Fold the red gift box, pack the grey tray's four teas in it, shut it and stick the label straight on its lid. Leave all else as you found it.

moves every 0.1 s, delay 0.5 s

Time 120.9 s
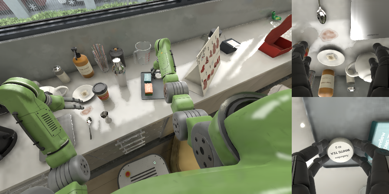C556 R526658404500600504400500502043t519471647i518530647m482531647r482469647e534605325 L397628319489595529405499467126t518574647i518426647m482426647r482574647e435617249 E480556

hold
hold
hold
hold
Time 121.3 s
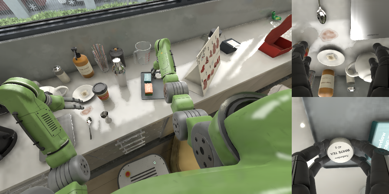C556 R526658404500600504400500502037t520474645i518527645m482528646r482471646e534605325 L397628319489595529405499467126t518574647i518426647m482426647r482574647e435617249 E480556

R500498498
hold
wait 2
R499484499
R496470498
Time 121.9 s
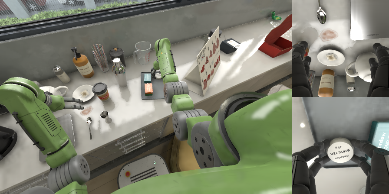C556 R526658404500600504400500502037t519474645i518527645m482528646r482471646e534605325 L397628319489595529405499467126t518574647i518426647m482426647r482574647e435617249 E480556

R484470496
R472482492
R464491491500500500500
R463497492
R467505492
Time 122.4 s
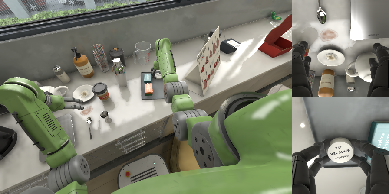C556 R525654404500600504400500502037t519474645i518527645m482528646r482471646e533603326 L397628319489595529405499467126t518574647i518426647m482426647r482574647e435617249 E480556

R473511494
R485512496
R494510497
R500505498
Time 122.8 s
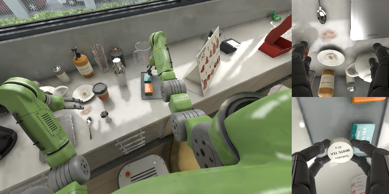C556 R514648402500600504400500502037t519474645i518527645m482528646r482471646e527601325 L397628319489595529405499467126t518574647i518426647m482426647r482574647e435617249 E480556

hold
hold
hold
Rt499517495i500475492m500473491r500527491
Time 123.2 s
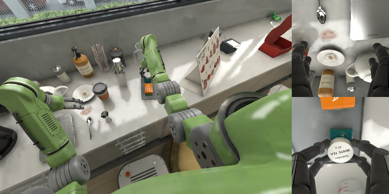C556 R505652400501600504400501502037t519474645i518527645m482528646r482471646e524603324 L397628319489595529405499467126t518574647i518426647m482426647r482574647e435617249 E480556

Rt500499500i500499500m500499500r500501500
Ri500501500m500501500r500499500
Rt500499500i500501500m500501500r500499500
Rt500499500i500501500m500501500r500499500
Rt500498500i500502500m500501500r500499500
Rt500493500i500507500m500506500r500494500
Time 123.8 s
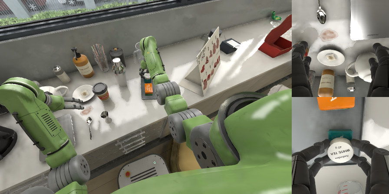C556 R505653400500600504400500502039t519473645i518528646m482529646r482471646e524604324 L397628319489595529405499467126t518574647i518426647m482426647r482574647e435617249 E480556

Rt499491500i500509500m500507500r500493500
Rt499494501i500506500r500495500
Rm500502500
R500502499503500500500i500500501
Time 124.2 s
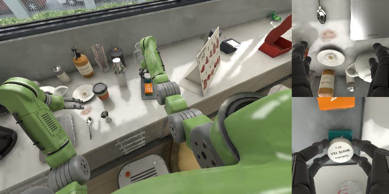C556 R505653400500600504400500502044t519470645i518530646m482532646r482468646e524604324 L397628319489595529405499467126t518574647i518426647m482426647r482574647e435617249 E480556

R500506498507500500500
R501509497509500500500
R501509497508500500500
R500507498505500500500
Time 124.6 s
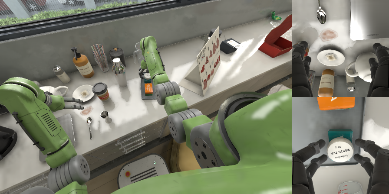C556 R505653400500600504400500502059t518462646i518538646m482538646r482462646e524604324 L397628319489595529405499467126t518574647i518426647m482426647r482574647e435617249 E480556

hold
hold
hold
Rt500505500i500494500m500495500r500505500
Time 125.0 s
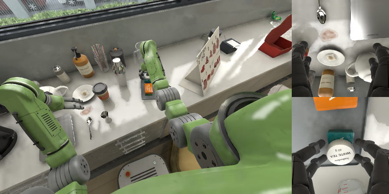C556 R505656400501599514400500502059t518462646i518537647m482538646r482462646e525611318 L397628319489595529405499467126t518574647i518426647m482426647r482574647e435617249 E480556

Rt500511500i500489500m500489500r500511500
Rt500512500i500488500m500488500r500512500
Rt500502500i500496499m500497500r500503500
Rt500515495i500475492m500478493r500522493
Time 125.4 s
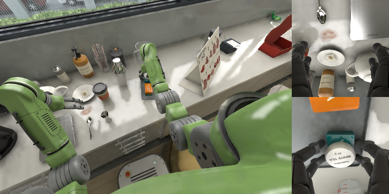C556 R505657400501599516400500502059t518462646i518537647m482538646r482462646e525612317 L397628319489595529405499467126t518574647i518426647m482426647r482574647e435617249 E480556

Rt500529488i500457480m500459482r500541482
Rt500536483i500449472m500451474r500549474
Rt500535484i500450473m500452475
Rr500548476
R501499499t500534485r500547476
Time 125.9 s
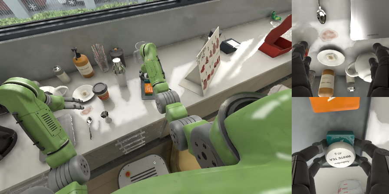C556 R505657400501599516400500502049t518468647i518533647m482532647r482467647e525612317 L397628319489595529405499467126t518574647i518426647m482426647r482574647e435617249 E480556

hold
hold
R500499499
hold
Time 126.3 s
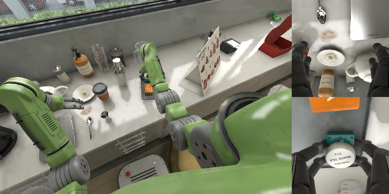C556 R505657400501599516400500502045t518470646i518531646m482531646r482470645e525612317 L397628319489595529405499467126t518574647i518426647m482426647r482574647e435617249 E480556

hold
R500482499e500500501 L518497506499501500500t500494500i500506500m500506500r500494500e506492500
R502466498e499500504 L536495514498503499500t500488500i500511500m500511500r500489500e512486501
R508459493e499499506 L546494518498504499500t500488500i500511500m500511500r500489500e513486505
R517466485500500500500 L547494518498504499500t500491500i500510499m500510499r500490499
R524479478 L546495518498503499500t500494500i500510499m500510499r500490499
R530491474500499500500 L545495518498503499500t500495500i500511500m500510500r500489500
R533498471 L545496519498503498500t500495500i500512500m500511500r500488500
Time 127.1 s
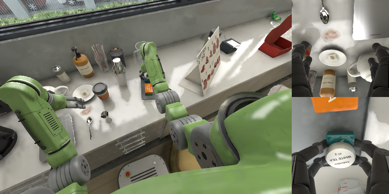C556 R505651400500599517400500502045t518470646i518531646m482531646r482470645e525612318 L404628322490595528405499469119t518568647i518432647m482432647r482568647e438614249 E480556

R533499471 L545497519498504498500t500494500i500512500m500512500r500488500
R533500471 L545499519498504498500t500493500i500512500m500511500r500488500
R534500471499499499500 L545500520499505499500t500492500i500505500m500510500r500495500
R534500470e509502486 L545500520499505499500t500491500i500505500m500505500r500495500e513493519
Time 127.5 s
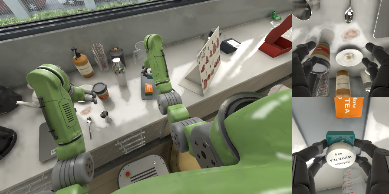C556 R513642392500598517400500501045t518470646i518531646m482531646r482470645e529614314 L423626330492596525404499473095t518557647i518446647m482445647r482554647e442610252 E480556

R533500470 L544502520498505499500t500491500m500504500
R533500470499500500500 L544502520499504499500t500501500i500501500m500501500r500499500
R533501470499499500500 L543503520499504499500t500492499i500517498m500516498r500483498
R533500471 L543503521499505499500t500498500i500501500m500501500r500499500
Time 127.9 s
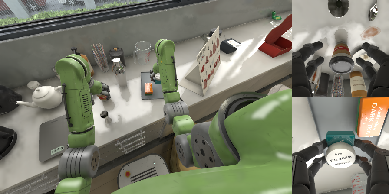C556 R526642381500598518400500500045t518470646i518531646m482531646r482470645e535618303 L442625338495597522402499479074t518549647i518459647m482458647r482541647e447607260 E480556

R533500471 L543505521499505499500t500495500i500499500m500498500r500501500
R533500471 L543507522499504499500
R532500470 L542508521499504499500
R532500470499499499500 L541509522500503499500
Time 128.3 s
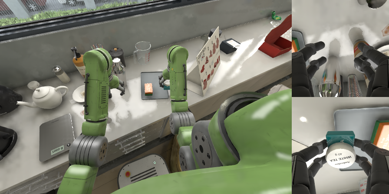C556 R539643369499599517400499499045t518470646i518531646m482531646r482470645e540621292 L460627346496598519401499485064t518543647i518463646m482464647r482537646e453605268 E480556

R530500472 L540511522501503499500
R520500481 L540512523501503499500
L540514523
R501499498 L539514523501502499500
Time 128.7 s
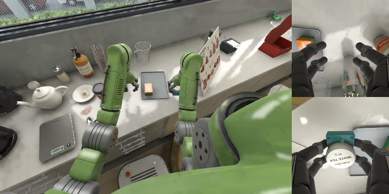C556 R552643357499599517400499499045t518470646i518531646m482531646r482470645e544621281 L478630355498599516400499491059t518538647i518463646m482463647r482537646e462603279 E480556

L536514522501502499500
L523508514501502498500
hold
L499499499
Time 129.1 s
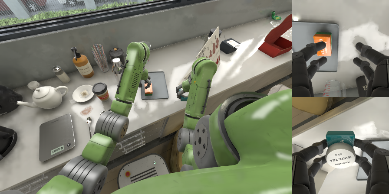C556 R560644350499599517400500498045t518470646i518531646m482531646r482470645e544621275 L495635364498599515400499494059t518538647i518463646m482462647r482537646e471602288 E480556

hold
hold
hold
hold
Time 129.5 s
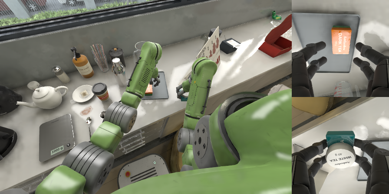C556 R560644349500599516400500498045t518470646i518531646m482531646r482470645e544620274 L505639370499599515400500497059t518538647i518463646m482462647r482537646e476598292 E480556

R500500500 L499499500
hold
hold
hold
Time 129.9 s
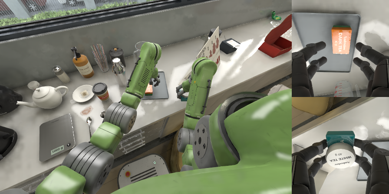C556 R560643350500599516400500498045t518470646i518531646m482531646r482470645e544620275 L505639370500599515400500497059t518538647i518463646m482462647r482537646e476599293 E480556

L498515499500500501500
L498530499
L498534498
L499524499
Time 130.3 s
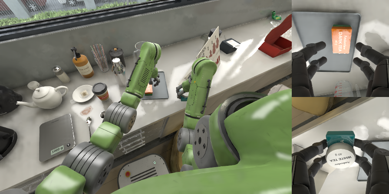C556 R560644350500599516400500498045t518470646i518531646m482531646r482470645e544621275 L505639371500599516400500497059t518538647i518463646m482462647r482537646e476598293 E480556

L499519499
L499516499
L499514498
L500511498
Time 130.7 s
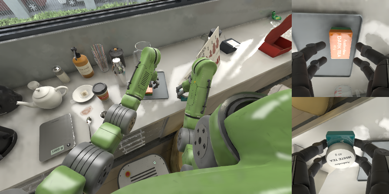C556 R560644350500599516400500498045t518470646i518531646m482531646r482470645e544621275 L505648371499599515400499497059t518538647i518463646m482462647r482537646e475602292 E480556

L500507499
L499502499
hold
Lt500497500i500503500m500503500r500497500
